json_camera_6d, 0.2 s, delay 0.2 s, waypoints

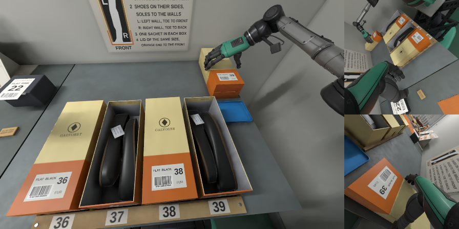R 228 -211 586, -3 41 91, -100 5 -5, 96, tips 15 -28 114, 21 121 115, 4 121 116, -13 121 113, -28 118 91. L -490 -42 206, -30 49 82, -94 -5 -32, 30, tips 15 -24 124, 21 -69 125, 4 -69 125, -12 -70 121, -28 -72 109. Base. Head -5 41. Camera 409, 2 -60 -80
{"right": {"position": [0.228, -0.211, 0.586], "rotation": [0.072, 0.910, -0.408, -0.997, 0.055, -0.053], "gripper": 0.096, "thumb": [0.015, -0.028, 0.114], "index": [0.021, 0.121, 0.115], "middle": [0.004, 0.121, 0.116], "ring": [-0.013, 0.121, 0.113], "little": [-0.028, 0.118, 0.091]}, "left": {"position": [-0.490, -0.042, 0.206], "rotation": [0.120, 0.871, -0.477, -0.945, -0.047, -0.324], "gripper": 0.030, "thumb": [0.015, -0.024, 0.124], "index": [0.021, -0.069, 0.125], "middle": [0.004, -0.069, 0.125], "ring": [-0.012, -0.070, 0.121], "little": [-0.028, -0.072, 0.109]}, "base": [0.000, 0.000, 0.000], "head": [-0.080, 0.711]}

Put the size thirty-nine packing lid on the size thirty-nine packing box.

{"right": {"position": [0.227, -0.206, 0.592], "rotation": [0.069, 0.911, -0.407, -0.997, 0.051, -0.054], "gripper": 0.096, "thumb": [0.014, -0.027, 0.115], "index": [0.021, 0.121, 0.115], "middle": [0.004, 0.120, 0.116], "ring": [-0.013, 0.121, 0.113], "little": [-0.029, 0.118, 0.091]}, "left": {"position": [-0.489, -0.042, 0.206], "rotation": [0.119, 0.870, -0.479, -0.946, -0.047, -0.320], "gripper": 0.031, "thumb": [0.015, -0.024, 0.124], "index": [0.021, -0.069, 0.125], "middle": [0.004, -0.069, 0.125], "ring": [-0.012, -0.070, 0.121], "little": [-0.028, -0.072, 0.109]}, "base": [0.000, 0.000, 0.000], "head": [-0.079, 0.710]}
